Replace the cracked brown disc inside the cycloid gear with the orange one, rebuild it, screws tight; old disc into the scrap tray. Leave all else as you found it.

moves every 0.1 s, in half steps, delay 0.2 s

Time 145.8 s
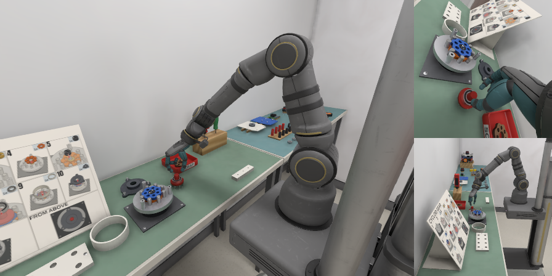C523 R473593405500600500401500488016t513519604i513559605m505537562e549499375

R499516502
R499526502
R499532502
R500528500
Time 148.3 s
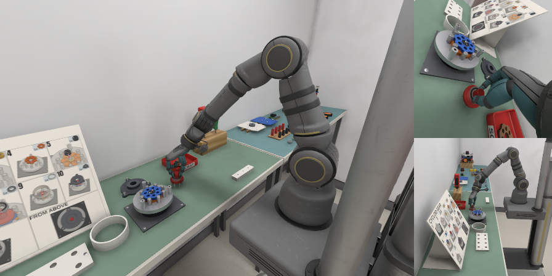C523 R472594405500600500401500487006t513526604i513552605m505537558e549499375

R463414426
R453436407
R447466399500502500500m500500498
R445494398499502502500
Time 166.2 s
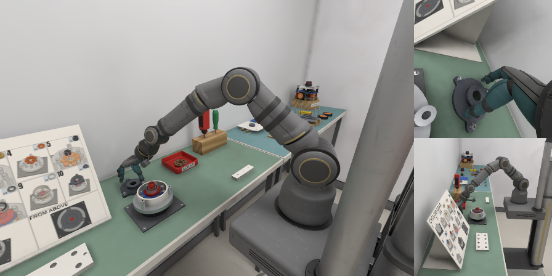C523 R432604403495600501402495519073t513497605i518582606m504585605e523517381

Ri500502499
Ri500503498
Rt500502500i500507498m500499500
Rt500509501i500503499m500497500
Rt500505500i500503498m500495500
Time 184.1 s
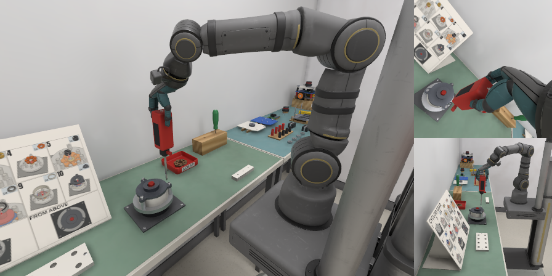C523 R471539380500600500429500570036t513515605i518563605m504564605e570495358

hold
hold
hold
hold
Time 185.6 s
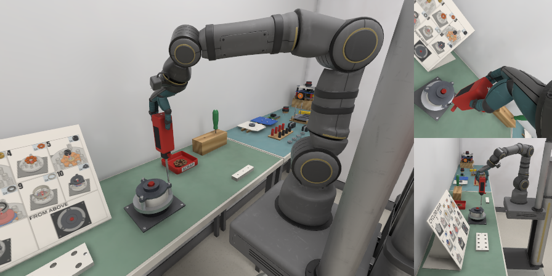C523 R471541380501600501429500570036t514515604i518563605m504564605e569495358

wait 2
R502500501
R502504501
R502508501
R500512503
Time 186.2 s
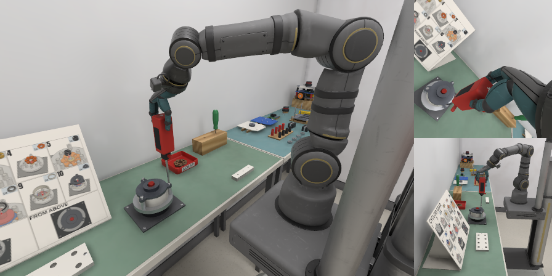C523 R471541380501600501429500570036t514515604i518563605m504564605e569495358

R500514503
R500516503
hold
hold
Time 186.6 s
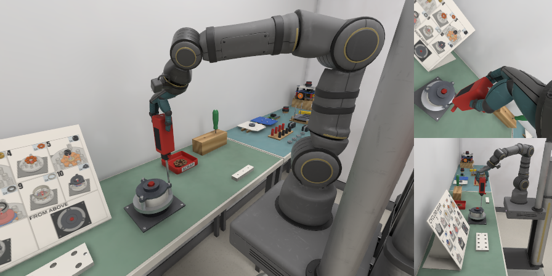C523 R471542380501600501429499570036t514515604i518563605m504563605e569495358

hold
hold
hold
hold
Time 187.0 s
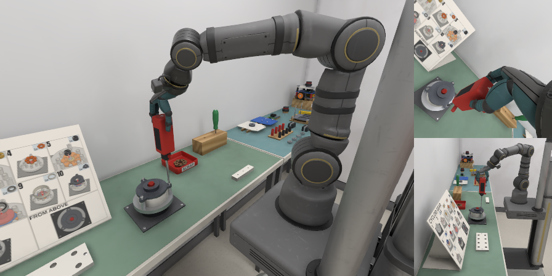C523 R471542380500600501429499570036t514515604i518563605m504563605e569495358

hold
R499514504
hold
hold
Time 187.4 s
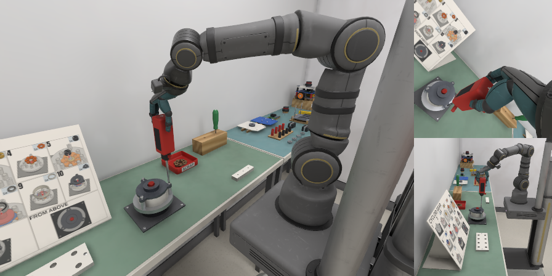C523 R471542380500600501429499570036t514515604i518563605m504563605e569495358

R500514503
hold
hold
hold
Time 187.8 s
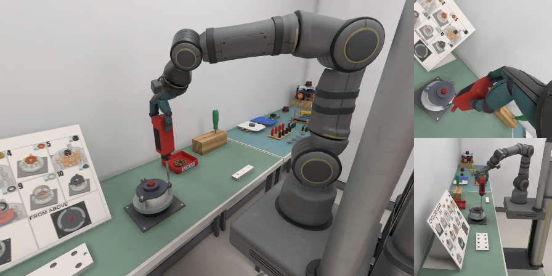C523 R471542380501600501429499570036t514515604i518563605m504563605e569495358

hold
hold
hold
hold
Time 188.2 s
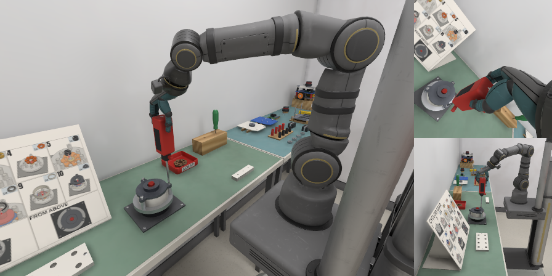C523 R471542380501600501429499570036t514515604i518563605m504563605e569495358

R500512503
hold
R500512503
hold
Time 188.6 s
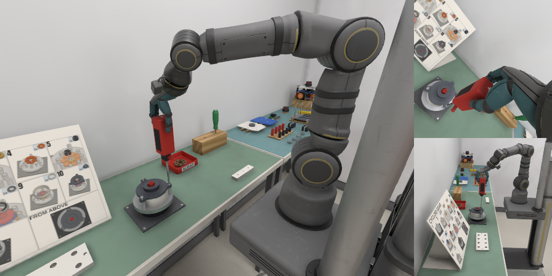C523 R471543380501600501429500570036t514515604i518563605m504563605e569495358

hold
hold
R499512504
hold
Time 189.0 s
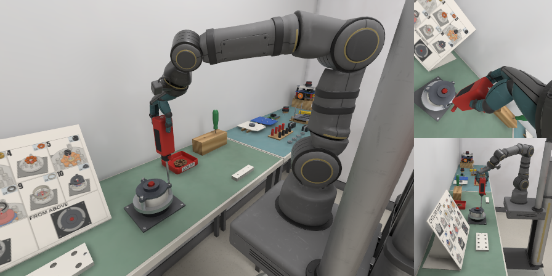C523 R471543380501600501429500570036t514515604i518563605m504563605e569495358

hold
hold
hold
R502510504t511537487i498478493
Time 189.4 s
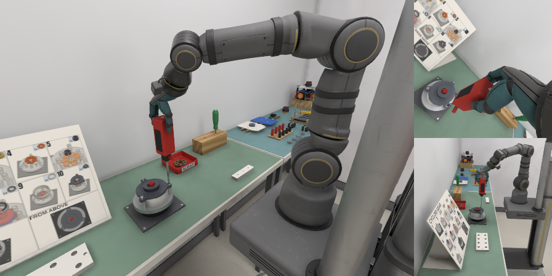C523 R471543380501600501428499570036t509514604i519562605m505564605e569495358

hold
Rt518537487i498480494m498484495
hold
Rt524538486i498482494
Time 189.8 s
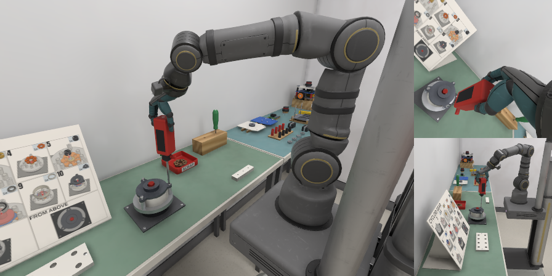C523 R470543380500600502427499569034t500515603i519559604m506565605e570495358

hold
Rt526539485
R502502504498498496500t526535489i497485496m497486497
R502490504498482496500t525531491i497487497m497487497
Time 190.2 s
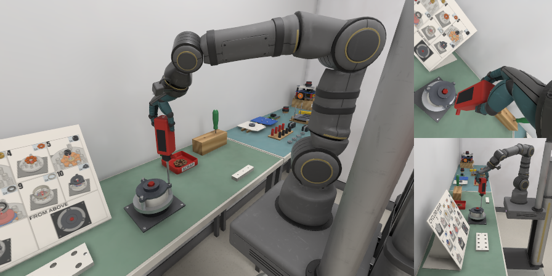C523 R470543380500600502427499568034t501514603i519558604m506565605e570495358

R502484504498468499500t523529492i497488497m497488497
R502486504498462499500t521527493i498488497
R502486504500460500500t519526494i498489497m498489497
R500488503500458500500t516525494m499490497
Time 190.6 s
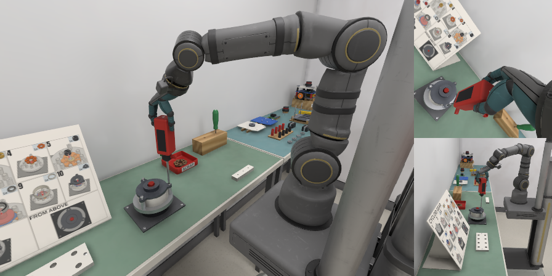C523 R471543380501600501418500557036t506513604i518560605m504564605e572495358

R502488501500456500500t514525494m500491497
R502486501500456500500t512524494i499489497
R502484501500464500500m500493498
Rt507522495i500487497
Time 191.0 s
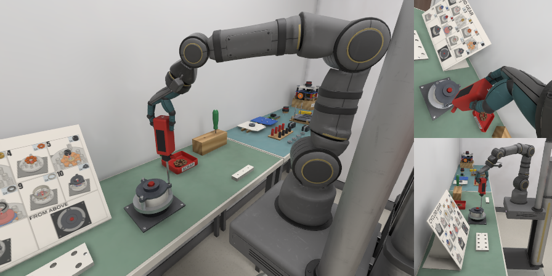C523 R471542380501600502406500534037t515513605i517562605m502563605e573495359

Rt496521495i501486497m501493498
Ri501486497
hold
hold
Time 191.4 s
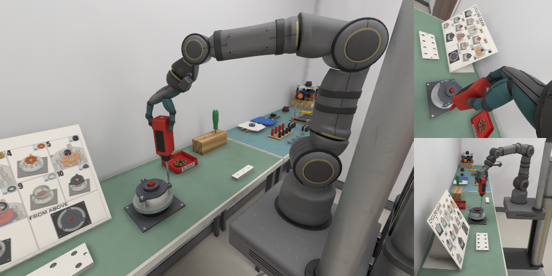C523 R471541381500600502402500521036t519514605i517563605m502562605e573495360

Rt501520495
hold
R502502501
R502502501t502520495
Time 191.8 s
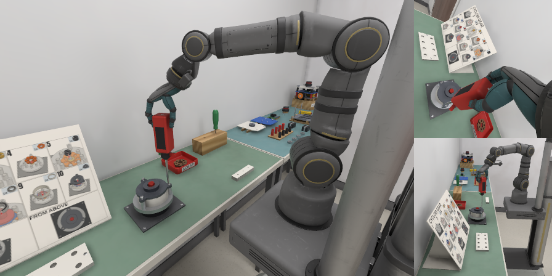C523 R471541380501600502402500522036t516514605i518563605m503563605e573495360

hold
hold
hold
R498484499500502500500t502520495
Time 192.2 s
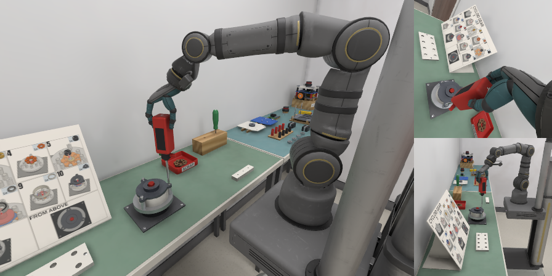C523 R471541380501600502402500522036t518514604i518563605m503563605e573495360

R492472494500508500500
R480472480500520500500
R466484469500532500500
R456494460503542500500
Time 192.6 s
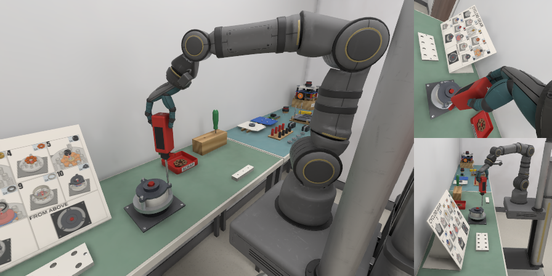C523 R470539380501600502403500525036t520514604i518563605m503562605e572495360

R453496457503546500500
R454496455503546503500
R454496455503546503500
R457498458503542503500
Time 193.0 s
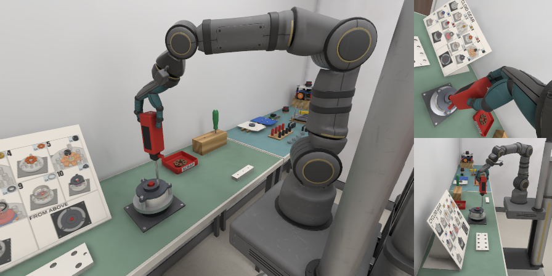C523 R463538373502600503412501547036t520514604i518563605m503562605e564495360

R462500465503538503500
R474506475500528503500
R486510485
R495508496
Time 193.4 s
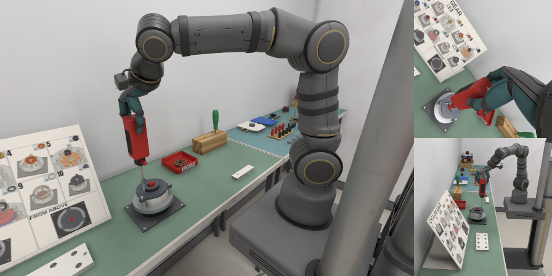C523 R456538366502600504425499566036t520514604i518563605m503562605e553496361

R500504500500502500500
hold
hold
hold
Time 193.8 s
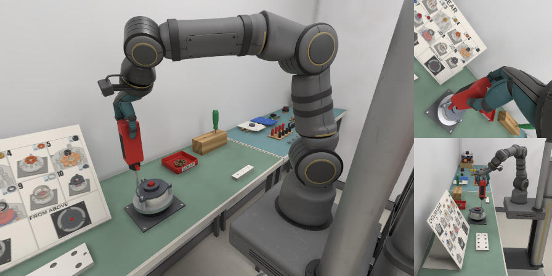C523 R454540364502600504429499570036t520514604i518563605m503562605e552497361

hold
hold
R500494503t501520496i499486497m500494499
hold
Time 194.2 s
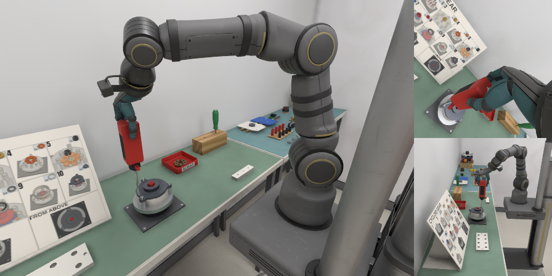C523 R454540364502600504429499570036t520514604i518563605m503562605e551497361

R500494503
hold
hold
R502500504501500496500
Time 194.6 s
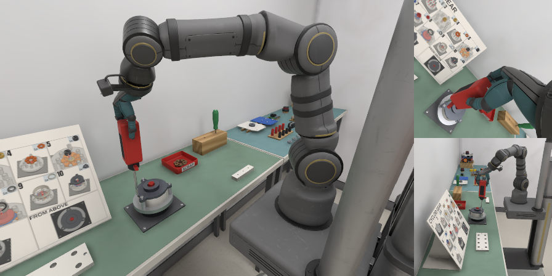C523 R454539364502600504429499570035t522515605i517563605m503562605e551497361

R502502504502500491500
R502504504502500491500
R502504504502500494500t498520495
R502504504
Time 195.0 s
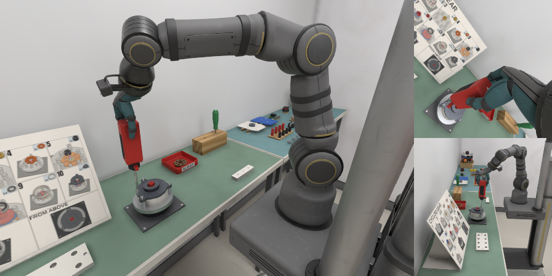C523 R454540365505600505429500570035t522515605i516563605m503561605e550497362

R502504501
R502504501
hold
hold
